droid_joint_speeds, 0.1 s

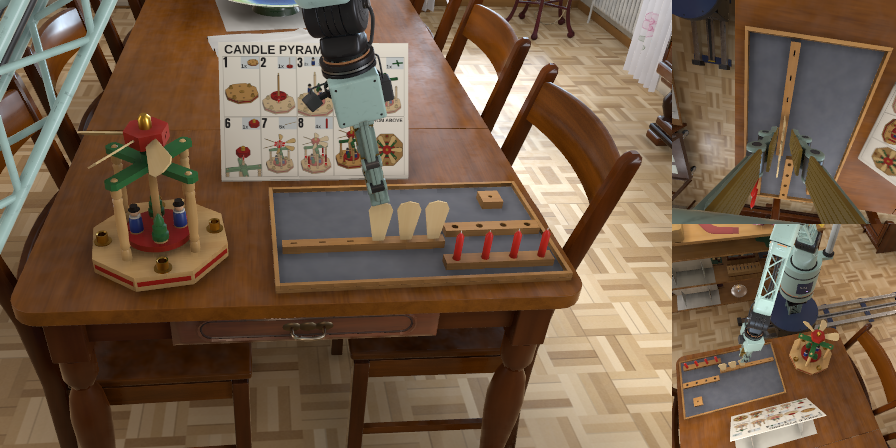R joints 36 39 98 -21 36 70, 674 -558 903, 0 -26 -96, 100 1 0, 25. Torso joints 34. Base. Camera -358 -345 1544, 82 -11 -57, -11 -99 4

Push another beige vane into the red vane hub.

[0.03, 0.11, 0.00, -0.05, -0.11, 0.03, 0.86, 0.000, 0.000, 0.000, 0.00]
